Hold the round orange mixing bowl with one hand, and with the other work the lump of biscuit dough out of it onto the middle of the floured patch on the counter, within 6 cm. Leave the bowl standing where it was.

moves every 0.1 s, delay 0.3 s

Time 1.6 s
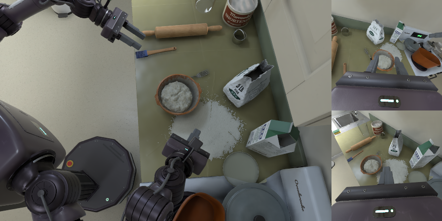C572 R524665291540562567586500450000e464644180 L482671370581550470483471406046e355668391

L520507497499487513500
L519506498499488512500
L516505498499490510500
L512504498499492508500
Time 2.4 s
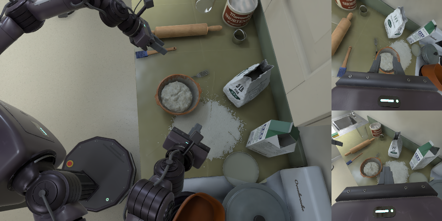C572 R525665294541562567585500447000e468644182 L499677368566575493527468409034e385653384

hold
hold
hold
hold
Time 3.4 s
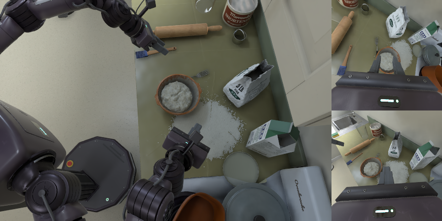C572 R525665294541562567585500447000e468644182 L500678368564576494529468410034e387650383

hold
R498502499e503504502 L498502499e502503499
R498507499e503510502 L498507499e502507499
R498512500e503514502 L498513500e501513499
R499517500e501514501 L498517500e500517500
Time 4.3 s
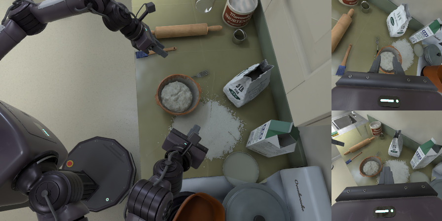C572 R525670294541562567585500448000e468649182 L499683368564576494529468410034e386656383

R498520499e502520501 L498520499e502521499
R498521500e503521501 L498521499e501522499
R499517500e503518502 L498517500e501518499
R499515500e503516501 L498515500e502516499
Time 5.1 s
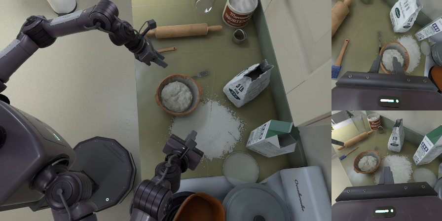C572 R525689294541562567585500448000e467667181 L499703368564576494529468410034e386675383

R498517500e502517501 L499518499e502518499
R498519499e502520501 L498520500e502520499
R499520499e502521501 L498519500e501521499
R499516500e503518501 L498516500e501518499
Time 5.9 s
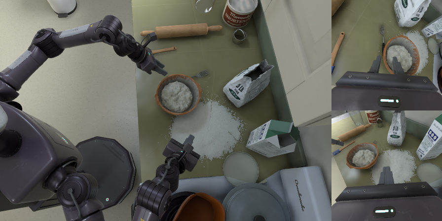C572 R525707294541562567585500447000e468685181 L499720368564576494529468410034e386692383

hold
hold
R497499500
hold
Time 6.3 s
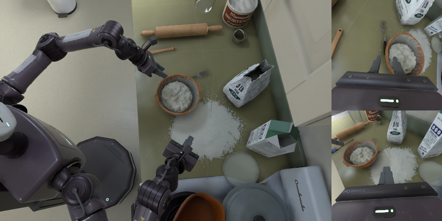C572 R525712294541562567585500447000e468692182 L499725368564576494529468410034e387698383

hold
L503504499
L507509499
L513516499
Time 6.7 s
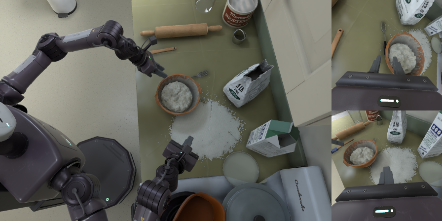C572 R524712294541562567585500447000e468692182 L499725368564576494529468410034e387698383

L518521498500500499500
L518522498
L515520498500500500466
L511514499
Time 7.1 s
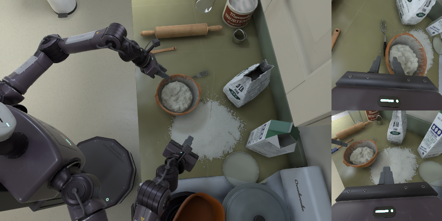C572 R524712294541562567585500447000e468692182 L502728368564576494529468410034e389699381

L507509499
L503505499
L501503500
hold
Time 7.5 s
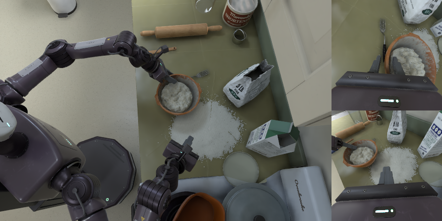C572 R525712294541562567585500447000e468692182 L511738368564576494529468410034e394701377

hold
hold
hold
L498499501501499499500
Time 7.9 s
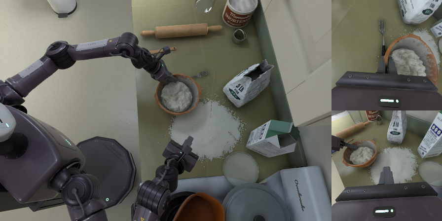C572 R524712294541561567585500447000e468692182 L512739367565576494529468410007e395701376

L499494501
L501486500502500499500
L503476498503501497500
L505469495505502497500
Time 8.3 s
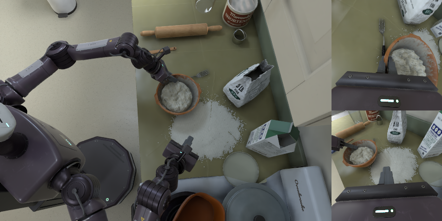C572 R524712294541562567585500447000e468692182 L512739367565576495529469410007e395701376

L508467492507504496500
L512468489508506494500
L514470488510507494500
L516473487511507493500
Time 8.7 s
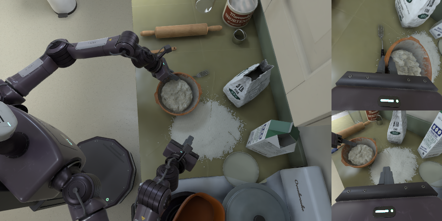C572 R525712294541562567585500448000e468692182 L514732367566575499528475407008e396697375

R499499501501501500500 L517479486512507492500
R502498503502502499500 L516483486512508491500
R504498505504503499500 L516485484512508491500
R506497508506504499500 L515487484512508490500
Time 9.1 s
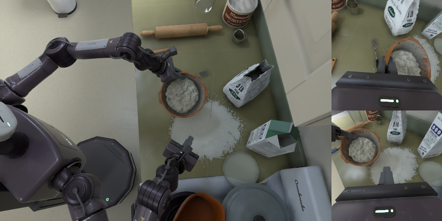C572 R525712294541562567585500447000e468692182 L522720362572570506516491402008e400689372

R508497510507505499500 L515488484512508490500
R510496511508506499500 L514490484512508489500
R510496511509506499500 L514491483512508489500
R510496511509506499500 L513492483512507489500
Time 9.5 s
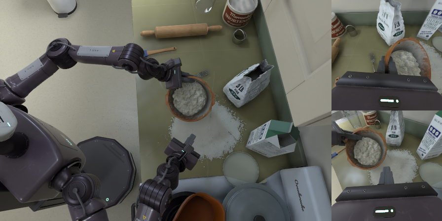C572 R527712296545557569583503444000e469692182 L530715356581558511505512401008e402688369

R510496511509506499500 L512492483512507488500
R510497511509506499500 L512494483511508487500
R510496511508506499500 L511494483511508487500
R510496511508506499500 L510494482511508487500
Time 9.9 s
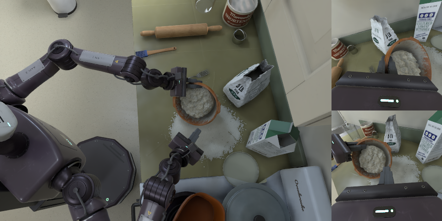C572 R533710302552548571577510437000e471692183 L538712349590543511496533406008e403688368

R510496511509506499500 L510494483510508487500
R509496509508506499500 L508494485509507487500
R507496508506505499500 L506493487508506488500
R504497505505503499500 L504494490506505491500
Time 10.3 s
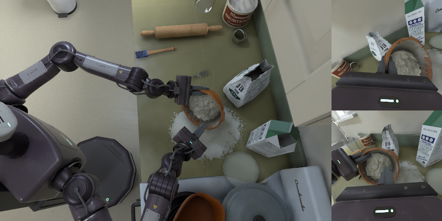C572 R538709307559538572571518432000e474691185 L544712341597524507493551415007e405689366

R501497503503502499500 L502494494503503494500
R499498501 L499495496501501496500
hold
L497497501499500498500
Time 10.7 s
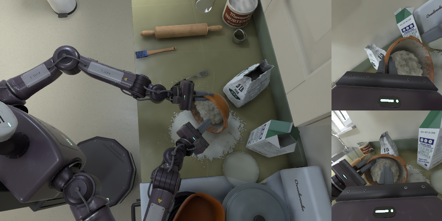C572 R542709310564531570567524429000e477691187 L548711336599510500494562422007e407691363

hold
hold
hold
L498496499499500498500
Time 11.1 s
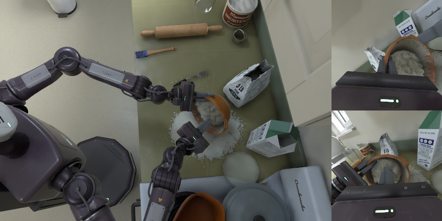C572 R543708311565529570566525429000e478691188 L548710335600507498494565424007e408691363

R499499501501500499500 L497496499
R500499503 L496496499500500497500
R502501507501500499500 L495495498501500495500
R505502512502500498500 L494494497502500493500
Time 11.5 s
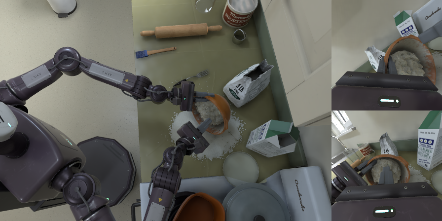C572 R543709311565530570566524429000e478691188 L549710335600506498495564424007e408691363

R508504515502500498500 L493494496503500492500
R511504516502500498500 L493494496504500491500
R512504516 L493493496504500491500
R512505514501500499500 L493494496503500492500
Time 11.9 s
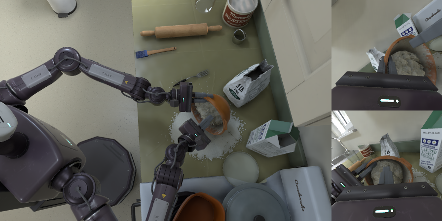C572 R545710315566526571566525429000e480691190 L547710334600500498499567426006e407692363

R510505512 L494494497503500493500
R508505509500500500500 L495494497504500493500
R505504506499500501500 L495493497504500491500
R502505503498499502500 L496493496505500490500
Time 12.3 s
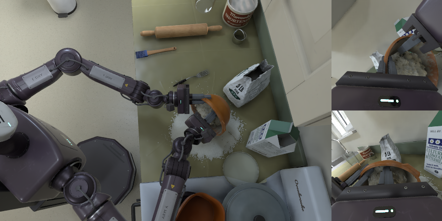C572 R551712321566524571567525430000e487692196 L545709333600491498505571430006e407693363

R498505501498499502500 L497493497505501489500
R495506498497499502500 L497492498505501489500
R493508497496499503500 L498492499505501490500
R492508496496499503500 L499492500504501490500
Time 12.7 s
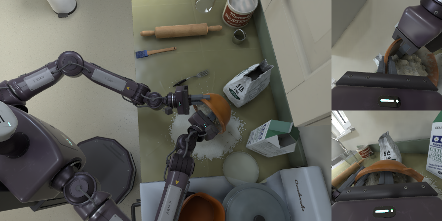C572 R554715324565526571567525430000e490692199 L545709332598482498513576437006e409695361

R492509495496499503500 L501492502502501491500
R492510495496499504500 L503493502501501493500
R490511495496498504500 L503493503501500494500e505516488
R488510494496498503500e498502497 L502494503501500495500e503517488
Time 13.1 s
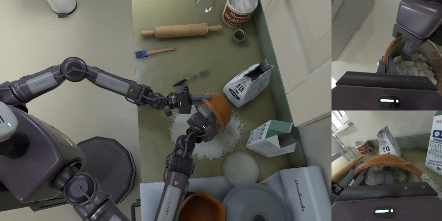C572 R552718323563532571567524430000e489692199 L545708332596471495522580444007e411698358

R487509491496499503500e496496495 L501494503500500495500e502516487
R485508489497499503500e495496493 L499494501500500495500e502513487
R483509487497499502500e492500490 Le501513490
R483507485498499501500e489499488 Le500511492
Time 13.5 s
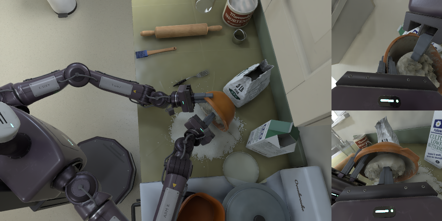C572 R549723320560539570567524430000e488694197 L548707334594466494525581447007e412703354

R482505484499499501500e487498487 L497496500499500498500
R481503483498500502500e486498488
R480502482497499503500e485499488
R482498482497499503500e485499489
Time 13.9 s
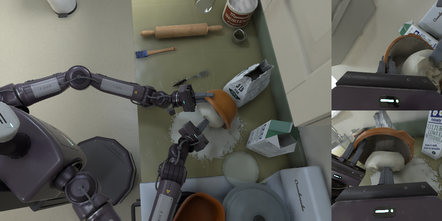C572 R542727314558543569567523430000e483692192 L548707334593464494527580447007e413706353

R484497483496499503500e488501491
R488496487497499502500e490500494
R493497492498499501500
R496499497
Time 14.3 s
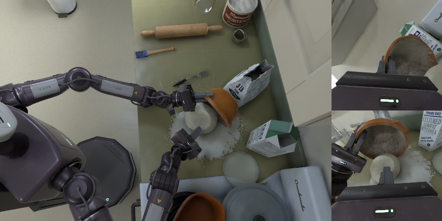C572 R535728306555548568567523429000e475691186 L548707334593463494529580447006e413707351

R498498499
hold
hold
hold
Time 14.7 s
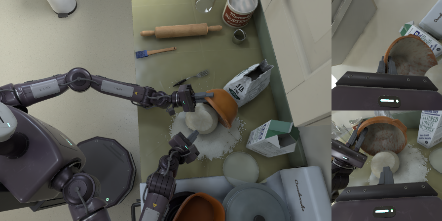C572 R532727303553551567568522430000e472691184 L548707334593463494528580447006e413707351

hold
R499498500
hold
hold
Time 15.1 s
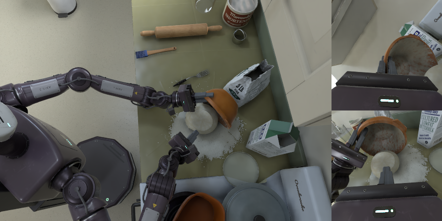C572 R532727303553551567568522430000e472691184 L548707334593463494528580447006e413707351

R498498500
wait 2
Le499506499
Re503501501 Le498509500
Le498510498
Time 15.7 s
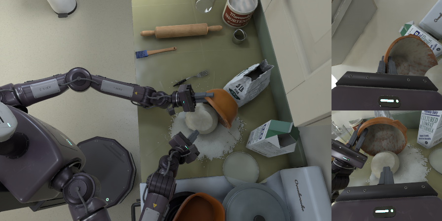C572 R532727303554551567567522430000e472691184 L548707334593463494528580447006e413707351

L496496500501500499500
L496496500502500498500
R498499500 L496493501503500497500
R497499502 L495488502504500496500
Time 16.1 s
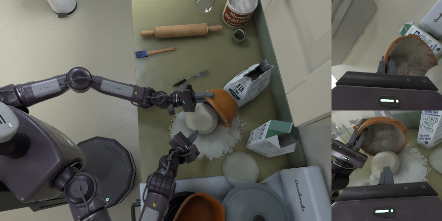C572 R532727303553551567568522430000e472691184 L548707334593463494528580447006e412709352

R494501507500501502500 L495480503503500497500
R489504514500501503500 L495473503502500499500
R483507523501501504500 L496468504498500504500
R478510530501502506500 L496465504494500508500
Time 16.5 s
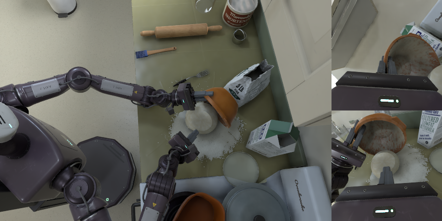C572 R532727304553551567567523429000e472691184 L547704335591460492531582452006e412709352

R476512534501502507500 L495467504491500511500
R476514536501502507500 L494474505491499512500
R481518535500502506500e532503538 L493482506491498510500e490486514
R488522532500501505500e527503536 L493489506492498509500e492493510
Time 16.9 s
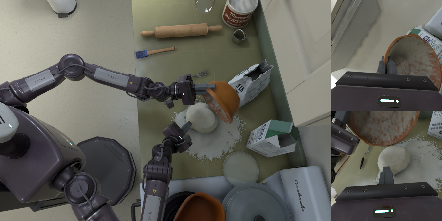C572 R526730313551554567564528428000e482692191 L546692336594465493526582449006e409698360

R495524527e519505528 L492494506493497508500e493495508
R503522520 L492497506494497507500
R508518511500500500500 L492497506494497507500
R512513504 L491498506494496507500
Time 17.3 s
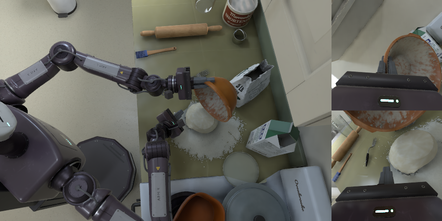C572 R518740330547559566559534427000e496694207 L544683340599483500513577437006e404690367

R516506497 L490499507493496507500e497503504
R519501490 L490501508492496508500e498507503
R520499488 L490504510491496509500
R521499487500501500510 L489505511490495509500
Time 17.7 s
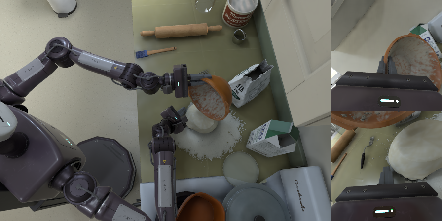C572 R522748335547559566559534427000e499696213 L541683342600493506509572432006e401688371

R519498487500501500507 L488506511489495510500
R515496487500500500509 L487508510489495510500
R505492485 L486509512488494510500
R495488481500501499516 L485509513488494510500
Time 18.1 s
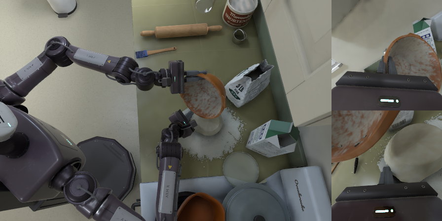C572 R531748330547559566559535427000e497696209 L536685347599510513504562421006e399690373

R486482477 L484509513487494511500
R481477472499500499513 L484510513486494511500
R480473468496497498500 L484511513486494510500
R483471465493495496509 L484513513486493510500
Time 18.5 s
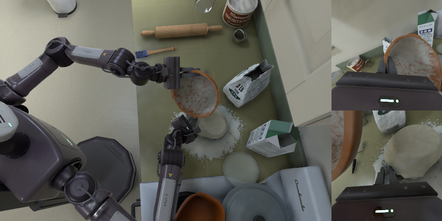C572 R532745323547559566559534427016e493695203 L531690353594529518502546411006e398692374

R488469463491494495500 L484515512485493510500e506507494
R493467461489493494500e477499482 L485517512485494509500e504508495
R496467461487492493500e481503487 L485520512485494509500
R497468462487491493500e485504491 L485522511484494509500
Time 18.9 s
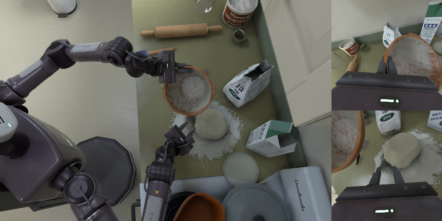C572 R525733308547561564564526428033e481692191 L524696358586547518506526404006e399694373

R497473468489493495500 L486525509484494508500
R497480477492495496503 L486529508484494508500
R498488487495497497500 L487533508484494507500
R499494494 L489538507484493507500
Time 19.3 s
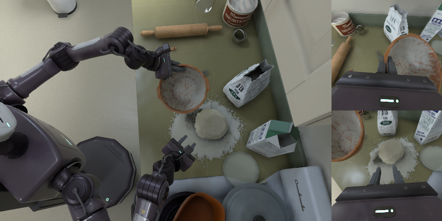C572 R524719291546567558574507433033e471692184 L518705363577562512513504401006e400697372

R499497498499499500500 L491540506485494507500
L492539504487495506500
L493533502490496504500
L494526502493497502500
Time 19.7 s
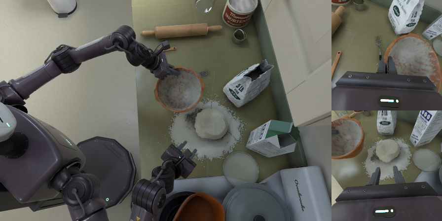C572 R524715286546569555577500436036e469692182 L513722367569572503523482405006e399703372

L496518501496499501500
L498511500
L498506499
L498504499
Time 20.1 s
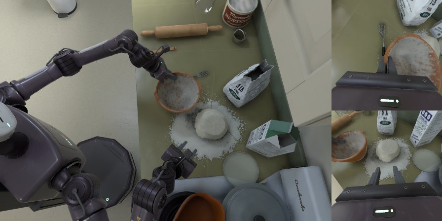C572 R524715286545570555577500436036e469692182 L511736368565576496530470409006e398710372

hold
hold
hold
hold
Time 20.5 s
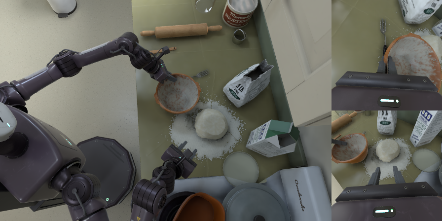C572 R524715286546570555577500436036e469692182 L511739368565576496529470409006e397712372

R498500500
hold
hold
L498500500500500500530
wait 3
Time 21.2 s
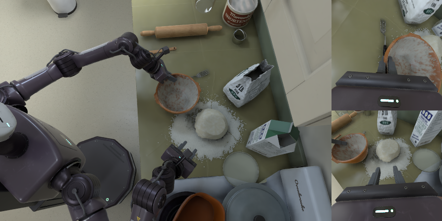C572 R524715286546570555577500436036e469692182 L511739368565576496529470409006e397712372

hold
hold
hold
hold
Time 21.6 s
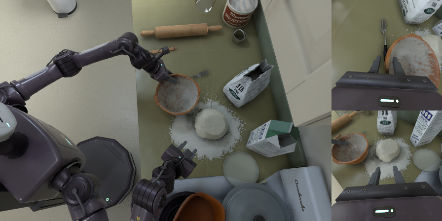C572 R524715286546570555577500436036e469692182 L511739368565576496529470409034e397713372

hold
L497497500
L494494500
L489488501
L484482501
L479476502
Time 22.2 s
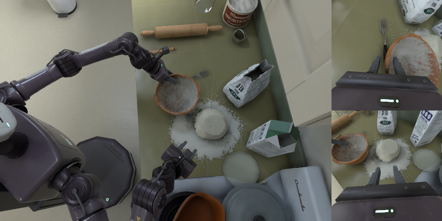C572 R524715286546570555577500436036e469692182 L511739368565576495529470409036e396712372

L474472502e489486514
L469469503e481478521
L465468503e478473522
L464469504e475471521
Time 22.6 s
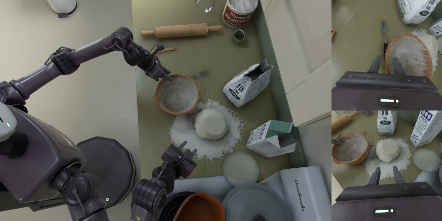C572 R524715286545570555577500436036e469692182 L505732368565576496529470409036e394711375

L465470504e473469519
L471476503e475473515
L479484502e482478509
L489492501e491487504
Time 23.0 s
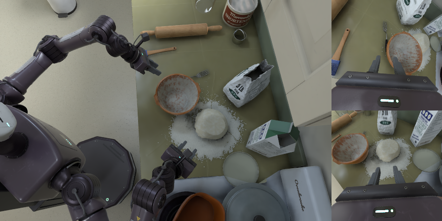C572 R524715286545570556577500436036e469692182 L491718370565576496530470409036e383701385

L496496500
hold
hold
hold
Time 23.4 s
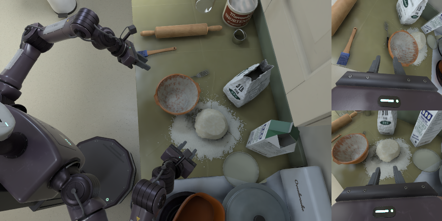C572 R524715286546570556577500436036e469692182 L482711371565576496530470409036e374691389

hold
hold
hold
hold
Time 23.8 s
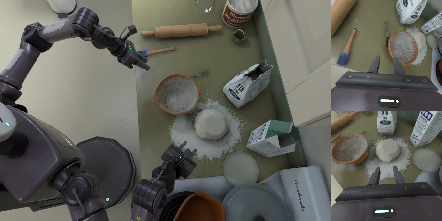C572 R524715286545570555577500436036e469692182 L482711371565576495529470409036e374691389

hold
hold
hold
hold
